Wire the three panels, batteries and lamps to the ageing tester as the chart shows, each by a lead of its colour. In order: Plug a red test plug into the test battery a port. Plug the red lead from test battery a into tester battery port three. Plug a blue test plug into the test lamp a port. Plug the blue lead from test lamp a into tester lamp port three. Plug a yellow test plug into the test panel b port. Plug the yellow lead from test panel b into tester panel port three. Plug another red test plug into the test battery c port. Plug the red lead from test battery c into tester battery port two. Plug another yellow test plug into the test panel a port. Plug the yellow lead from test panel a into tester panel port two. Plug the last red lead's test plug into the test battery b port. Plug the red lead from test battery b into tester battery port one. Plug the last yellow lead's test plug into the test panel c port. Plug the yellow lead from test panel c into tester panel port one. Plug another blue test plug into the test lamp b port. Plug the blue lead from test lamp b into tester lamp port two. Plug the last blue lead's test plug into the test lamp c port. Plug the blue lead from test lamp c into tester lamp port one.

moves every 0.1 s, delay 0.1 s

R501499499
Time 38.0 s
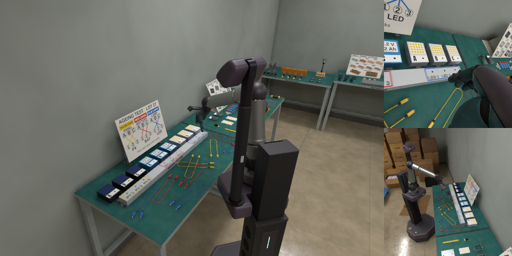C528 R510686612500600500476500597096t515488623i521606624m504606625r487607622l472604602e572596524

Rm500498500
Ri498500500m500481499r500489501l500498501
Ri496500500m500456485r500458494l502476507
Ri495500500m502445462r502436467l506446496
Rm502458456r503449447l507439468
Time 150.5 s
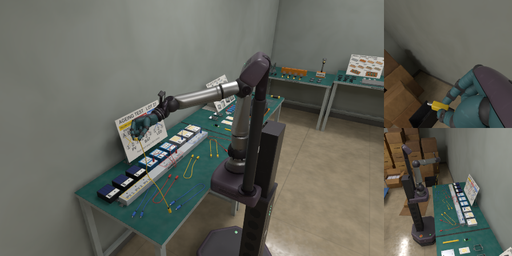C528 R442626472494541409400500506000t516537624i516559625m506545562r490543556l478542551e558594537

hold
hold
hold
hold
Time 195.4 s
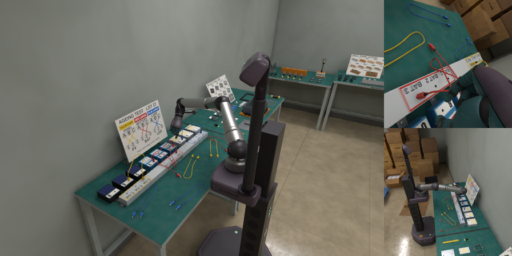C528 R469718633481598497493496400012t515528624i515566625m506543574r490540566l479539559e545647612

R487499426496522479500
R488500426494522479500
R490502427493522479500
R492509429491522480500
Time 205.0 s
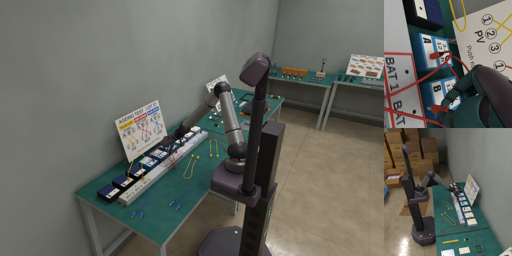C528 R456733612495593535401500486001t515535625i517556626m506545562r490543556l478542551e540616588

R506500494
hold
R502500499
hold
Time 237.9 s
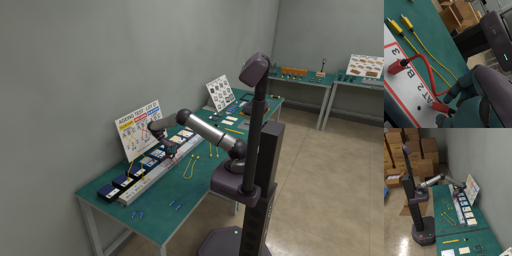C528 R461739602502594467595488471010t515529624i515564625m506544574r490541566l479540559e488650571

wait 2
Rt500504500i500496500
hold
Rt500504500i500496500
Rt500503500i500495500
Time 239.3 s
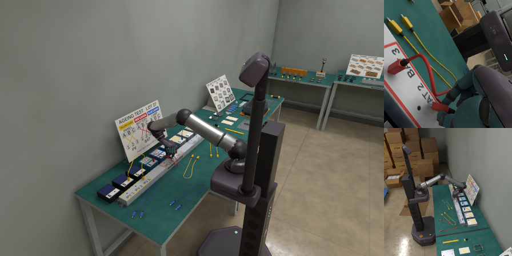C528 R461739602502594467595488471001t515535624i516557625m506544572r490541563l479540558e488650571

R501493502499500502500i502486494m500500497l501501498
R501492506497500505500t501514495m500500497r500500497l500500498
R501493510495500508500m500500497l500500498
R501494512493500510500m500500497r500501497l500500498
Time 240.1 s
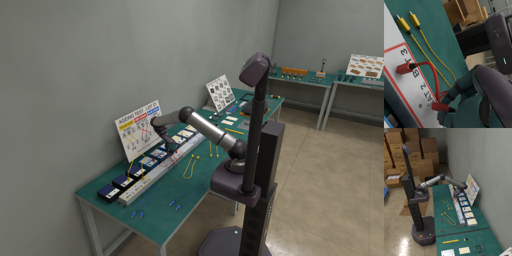C528 R460736606491591459596497471000t515535624i517557625m507544566r490541558l479540553e492649576

R501498503
Rt502515495i503484494m500501499l500501499
hold
hold
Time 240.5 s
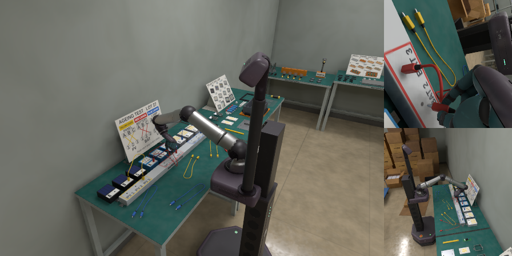C528 R459735608486588455596500471001t515535624i516557625m507544563r490542556l478541552e493649579

R502504501497500501500
R502508503495500502500t501514495i502485494r500501500
R503510501495500502500
R502508499
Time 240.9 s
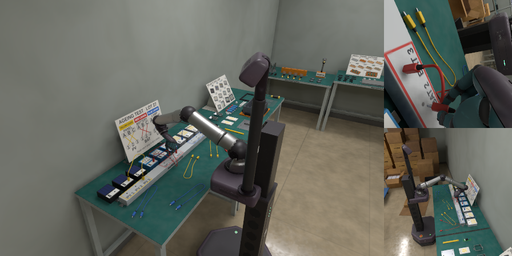C528 R460736608486587453596500471001t515535624i517557625m507545563r490542556l478542551e493650580

R502507495t501513496i502486495
R502506495
R502503498502500499500
R501500502505500497500
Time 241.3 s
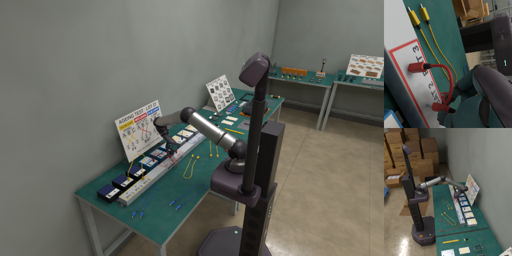C528 R460739607485586451596500471001t515535624i516557626m507545563r490543556l478542551e493652581

R501499505507500496500
R501499506508500495500
R501499507508499495500
R501499507508499495500
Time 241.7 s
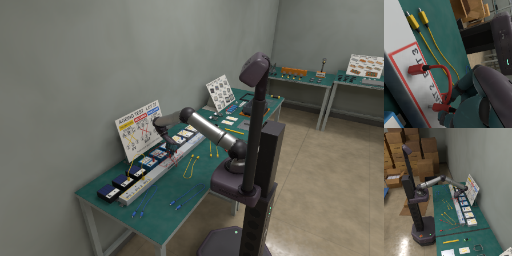C528 R460739608487589455596499471001t514535624i516557626m507545563r490543556l478542551e492651579

hold
hold
hold
R501500501
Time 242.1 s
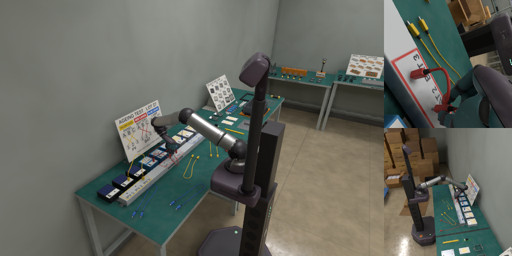C528 R460739610492592462596497471001t514536624i516557626m507545563r490543556l478542551e491652577

hold
hold
hold
hold
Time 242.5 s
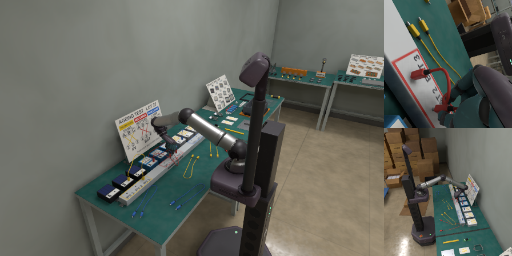C528 R460739610492592463596497471001t514536624i516557626m507545563r490543556l478542551e491652577

hold
R501500499t502516495i503482493
R501501498t504525489i505473487m500500501
Rt505530486i507469483
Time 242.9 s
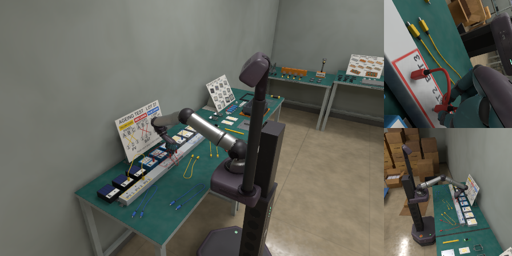C528 R460739610492592463596497471000t514536624i516557626m507545563r490543556l478542551e491652577

Rt505530486m499500500
R501502499i506469483m500500499
R500504499
R500507499t505530486i506469483
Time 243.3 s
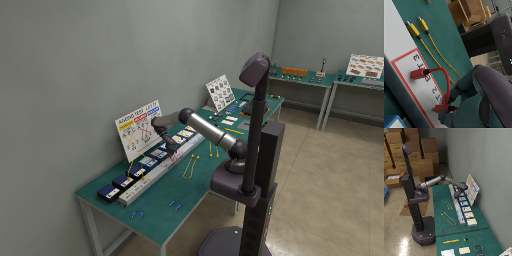C528 R460739610492592463596497471000t514537623i516557625m506545563r490543556l478542551e491652577

R499509499
R499510499
R499511499
R499511499
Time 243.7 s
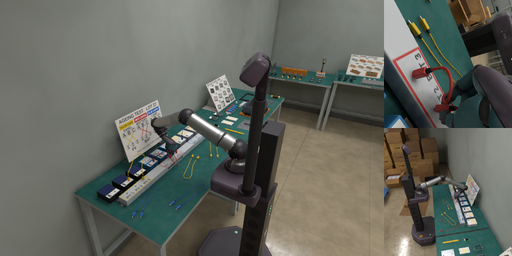C528 R460740610492592463596496471000t512537623i516557625m507545563r490543556l478542551e491653577

R499511499
hold
hold
R501502499
R502498500
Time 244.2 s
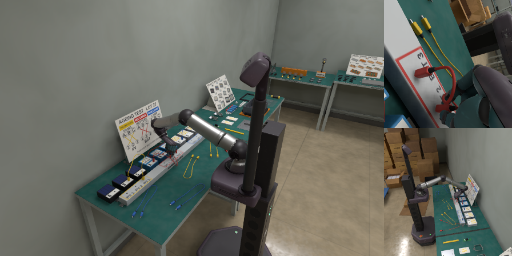C528 R460742610492592463596496471000t512537623i516557626m507545563r490543556l478542551e490654578

R502496500
Rt507528488i506469484
Rt505520492i504477489m500500502r500499502l500499501
Rt503504498i500495497m500499504r500499504l501499502
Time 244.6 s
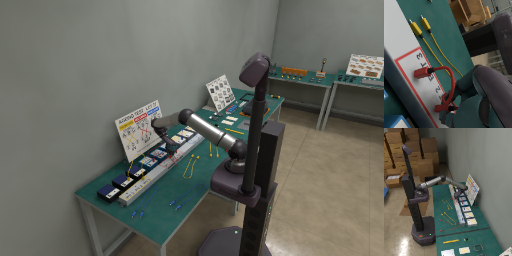C528 R460741610492592463596496471000t512537623i517557625m507545563r490543556l478542551e491653578

Rt502493501i499507500m500499509r500497507l501498507
Rt502491501i499509500m500499506r500498508l501498505
Rt502491501i499509500r500499505l500499503
Rt501495500i500505500m499500503l500500502
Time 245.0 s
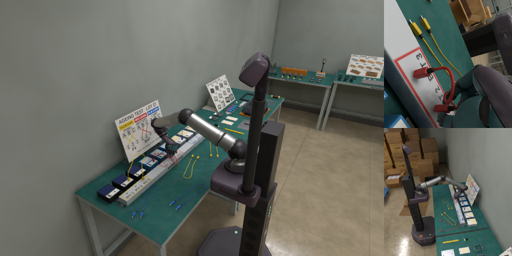C528 R460741610492592463596497471006t514531624i515562625m507544570r490540563l479540557e491652577

R503497503t500499500i500501500r500500501l500500502
R505492508t500501500r500500501
R507484515m500500502
R508476519
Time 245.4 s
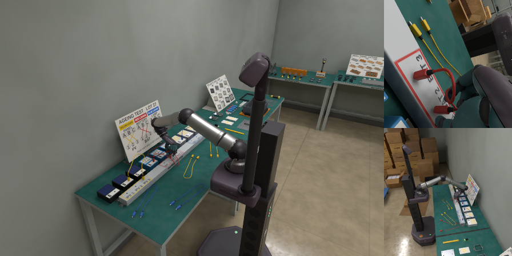C528 R460740611492592463596497471013t515527624i515567625m506543573r490540565l478539559e491652578

R508464519
R508454516501500500500e513484507
R509451507506500498500e511471496
R511456499512501496500
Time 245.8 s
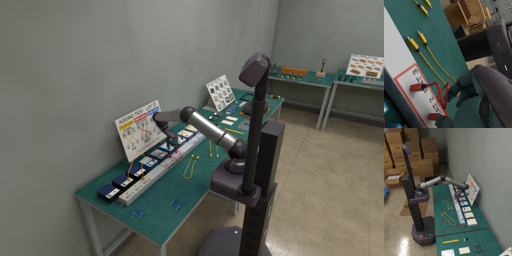C528 R462730617492592463596497471012t515528624i515566625m506543574r490540566l478539559e494650580

R519469490522501493500
R528483485530501490500
R538493483536500488500
R545500484538500487500
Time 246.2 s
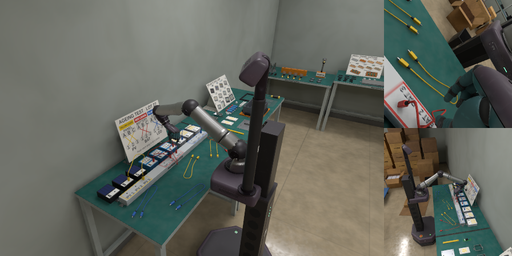C528 R468719617497598483595498470012t515528624i515566625m506543574r490540566l478539559e497634570

R548509487540500486500
R548521490539500486500e483495436
R541537493537500486500e464524434
R533548496533500488500e448557428
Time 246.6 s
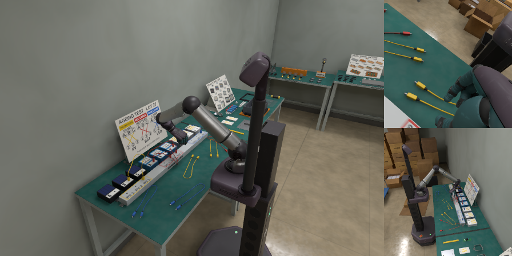C528 R483721615509596527595499469012t515528624i515566625m506543574r490540566l478539559e497624550

R522552498525500491500e448572438
R513549500516500495500e458572454
R506538501508499498500e473555474
R504528501e484537487
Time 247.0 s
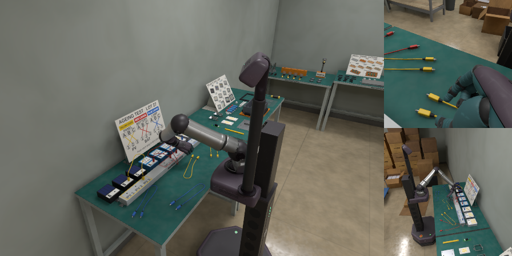C528 R492736615518582555595500469012t515528624i515566625m506543574r490540566l478539559e482643529

R502516500
hold
R501502500500500500500
R501500500
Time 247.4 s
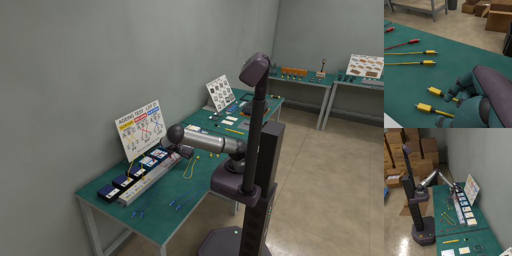C528 R492744615518580557595500469012t515528624i515566625m506543574r490540566l478539559e478652525

hold
hold
R506506506e496512501
R511512513500499500500e493522502
R515518519500498500500e491530504
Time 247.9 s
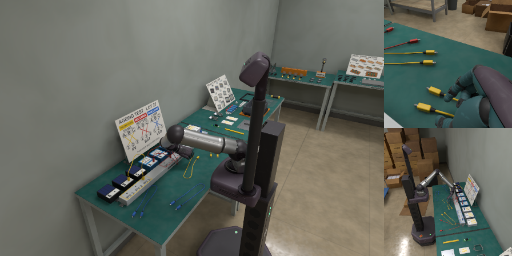C528 R493744616518580557595500469012t515528624i515566625m506543574r490540566l478539559e478653525

R515519520e492530505
R512518517e493530503
R509516513e494529501
R505514508e495525502
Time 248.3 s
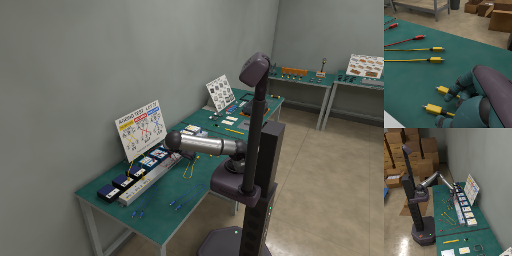C528 R497750622518580557596500471012t515528624i515566625m506543574r490540566l478539559e475662526

R503511505t500505500i500496500e497516501
R502508503e498510502
R502506501i500496500e499506503
Rt498505500i500495500e500502502
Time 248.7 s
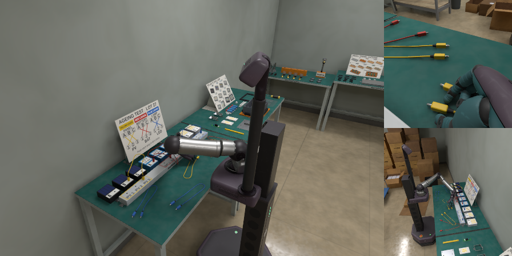C528 R497754624518580558596500471009t517530625i515565625m506543574r490540566l478539559e474668526

Rt498506500
Ri500495500
Rt498507499i500494500
Rt498507499i501493500
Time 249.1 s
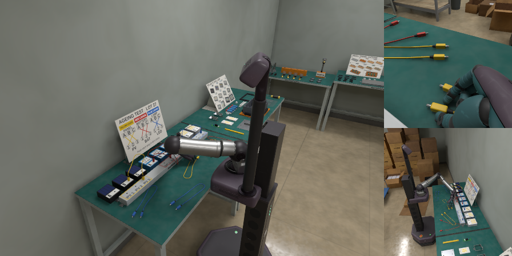C528 R498753624518580558596500471005t517533625i516563626m506543574r490540566l478539559e474669527

R500505502t498507499i501492499
R500502502500499501500t499504499i501494498
R500498503t499509496i501488495m500500498r500500498l501500499
R500492502t500515494i502482493m500500497r500500497l501500497
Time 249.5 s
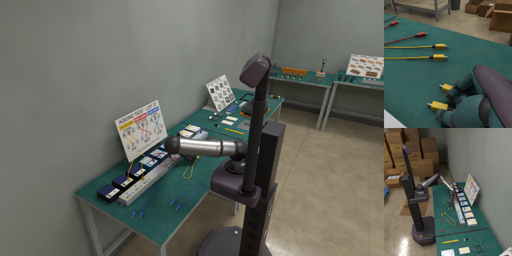C528 R498753624518580558596499471000t517537625i516560627m506543574r490540566l478539559e474668527

R501484501t500516494i502482493m500500497
R502477500t501512496i502488496m500500497r500500497
R502475499t500508498i501492498m500500497r500500497l501500498
R501482500m500500497l500501498
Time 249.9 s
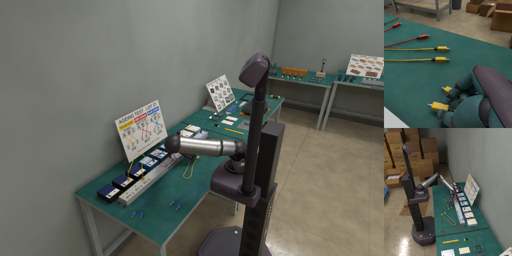C528 R498750624517580558596500471000t516537624i516559626m506544571r490540563l479539556e475666526

R501490500m500500497r500500497l500500498
Rt501508497m500500497l500501498
hold
R501499500m500500497r500501499
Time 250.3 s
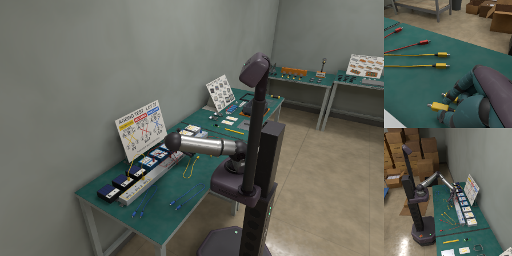C528 R498745624517580558596500471000t516537625i516559626m506544567r490540560l479540554e476663525

hold
R501495500
R500487499499498500500r500501499l500501499
R497473494497493501500
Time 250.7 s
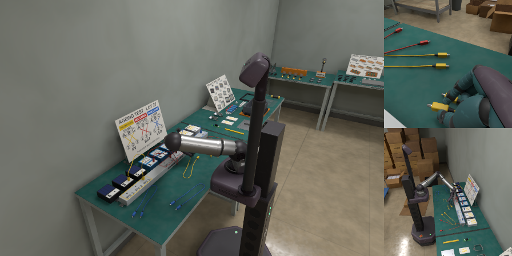C528 R497745624517580558596500471000t516536624i516559626m506544565r490540559l479541553e476662525

R493457485494485502500
R486446475491476502500
R480443464489470501500
R474453456488466500500t501509497m500501500r499501499
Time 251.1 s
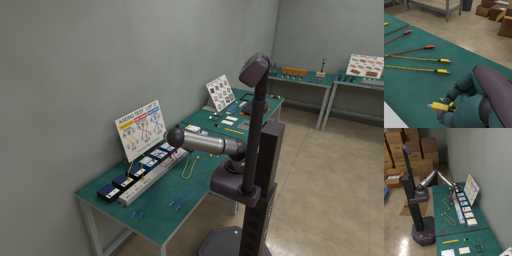C528 R495733620508583555599500485000t516537624i516559626m506544565r490541558l478542552e480651518

R469468452487465499500t501511497i502490497m500501499
R466483450487465498500t501512496i502488496l500500499
R464492450487465497500t501514496i502486495m500500499r500501499
R462497451487464496500t501512496i502488495m500500499
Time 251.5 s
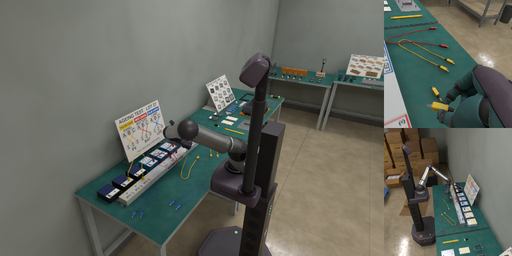C528 R487721606492589544598500519000t516537624i516559626m506545564r490542557l478542552e495632503

R461499451487464494500t500508498i501492498
R460499452488464493500
R458499453489464492500i501492498m500500501l500500501
R456499453490464491500
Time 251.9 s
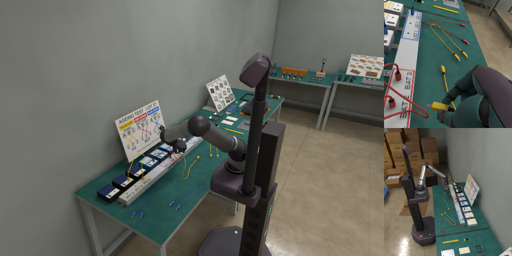C528 R473720586483596523579499561000t516537625i515559626m506545563r490543556l478542551e506624497

R455499454491464490500
R454499454492464489500
R453499456493464489500
R451499456494464488500
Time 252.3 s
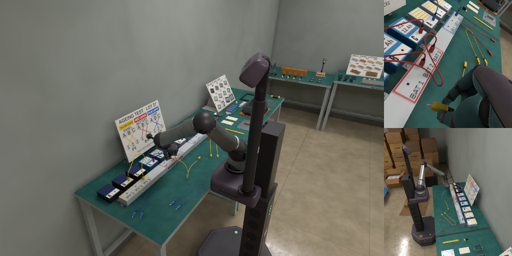C528 R459720570489599507548499588000t516537625i516559626m507545564r490543557l478542552e512620496

R449499457496464488500
R448499458497464487500
R447499460498465487500
R445499462500465487500
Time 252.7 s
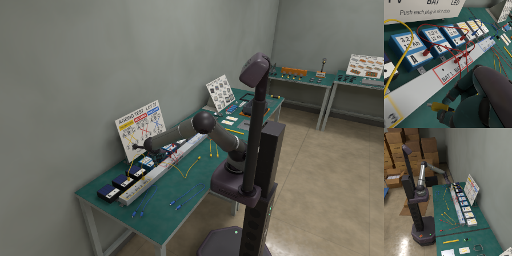C528 R445720556501600500514499599000t516537625i516559626m507545564r490543557l478542552e510621496

R444500463501464487500t501509497i501491497r500500501l501500500
R442500464503464487500t502511496i502489496r500500501
R441500466504464488500t502512496i502488496m500500499r500500499
R440500469505464488500t501513495i502486495l500500499
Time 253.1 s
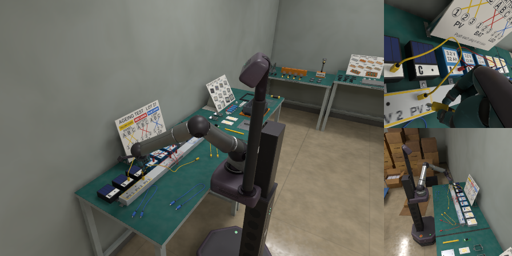C528 R428720542516599505474500596000t516537625i516559626m507545564r490543557l478542552e504626496

R439500473506464489500t501515495i502485495
R439500477508464490500t501516494i503483494
R440500480509464491500
R445503484509465492500
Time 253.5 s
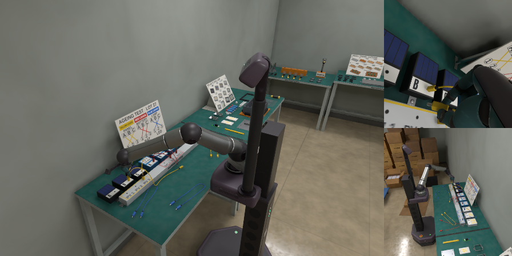C528 R406720531525594522433500574000t516537624i516559626m507545563r490543556l478542551e495636498

R454510489509468493500
R467520493508474496500
R481530497505483498500
R492533499503490500500
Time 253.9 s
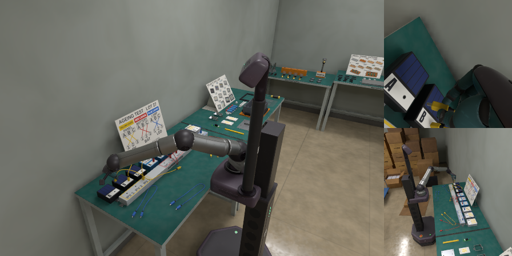C528 R391722526522589539412501548000t516537624i516559626m507545563r490543556l478542551e488646500

R498529500
R500519500t501511496i502488496m500500499
R501510500t500507498i501492498
Rm500500501
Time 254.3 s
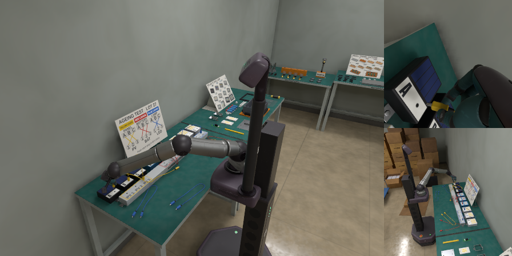C528 R387733526518587545407500537000t516537624i516559626m507545563r490543556l478542551e486651499

Rr500500501l501500501
Ri501492497
hold
R502499500501500499500
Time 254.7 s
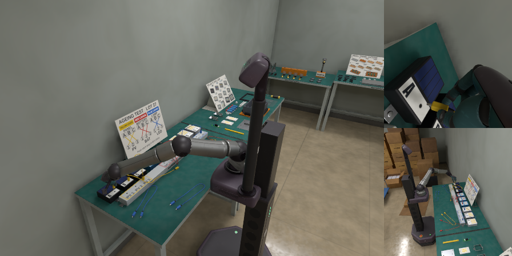C528 R387734526518587545407500537000t516536625i516559626m507545564r490543557l478542552e486652499

R502504498505500497500
R503509496510500495500
R502511498509500496500
R502509501i501493498m500499501r500500501l500499501
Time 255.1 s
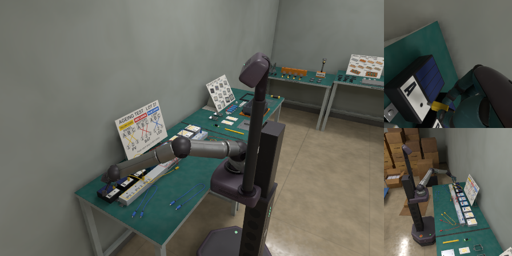C528 R387735525520585549407500537001t516536625i516559626m507545564r490543557l479542552e485655498

R501507505
R501505505
R501503502498500502500
R502500498496500504500
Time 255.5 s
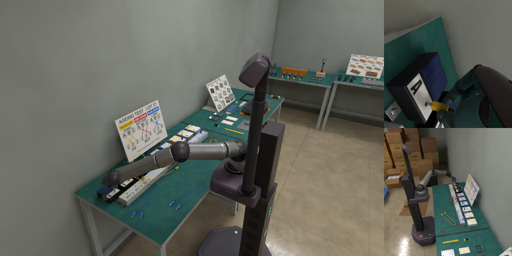C528 R387738526521582553407500537000t516537624i516559626m507544565r490543558l478541553e484659497

R502498495494500506500
R502498493494500507500
R501498492494500508500
R501499493494499507500
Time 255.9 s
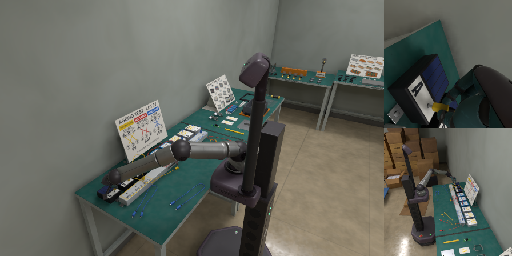C528 R387738525517586549407497538000t515537624i516559626m507544565r490543558l478541553e486656496

R501499494495499505500t502507498
hold
Rm500500501
R502499500i501493498
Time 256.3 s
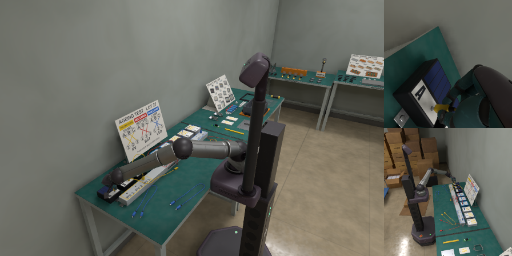C528 R387738523512589544407494537000t515537624i516559626m507544565r490543558l478541553e487653495

hold
hold
hold
R501499501t503511496i502489496
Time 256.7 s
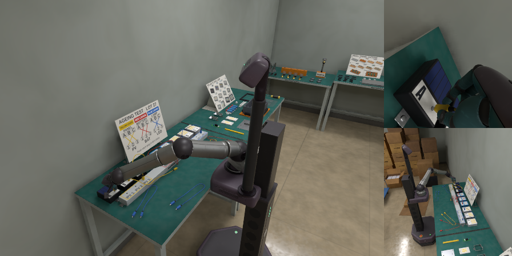C528 R387738523511589543407494537000t516537624i516559626m507544566r490543558l478541553e488653495

R500500502t503516495i503485495m500500499
Rt503516494m500501498r500500499l500501499
Rt502516494i502485495r500500498
R502502501t502517494i502483494m500501498
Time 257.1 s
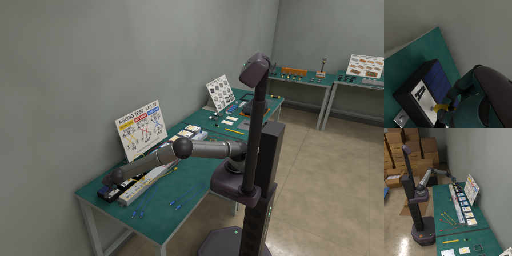C528 R387738523511589543407494537000t516538624i517559626m507544565r490543558l478541553e487653495

R503505500t503519493i503479492
R504508500t503522491i504476490r500501499l501500499
R504510500t504525489i505473488
R504512501t504528487i504470486
